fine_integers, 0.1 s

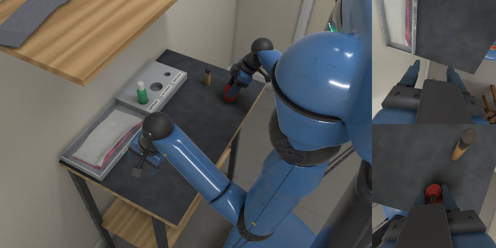R 412 -333 827, 39 16 -91, 40 -92 1, 40. L 475 166 930, 33 -1 -94, -94 2 -33, 69. Base. Camera 65 608 1794, 33 -56 -76, -88 -48 -2
41249,-33344,82736,-29269,-6114,-6458,3996,47532,16626,93048,-20151,20654,-3558,6880,0,0,0

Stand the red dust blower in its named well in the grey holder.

41259,-33348,83074,-29271,-6106,-6487,3718,47540,16623,93042,-20151,20654,-3557,6879,3,-7,-2
